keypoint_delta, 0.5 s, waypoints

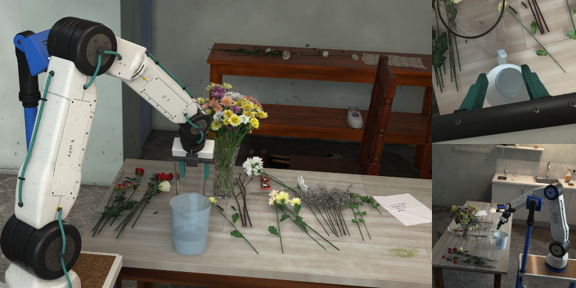R -34 778 1736, 4 90 43, 99 1 -11, 56. Camera 1000, 1 37 93, 100 -3 0

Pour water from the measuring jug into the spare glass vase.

R500530512499500500499500500
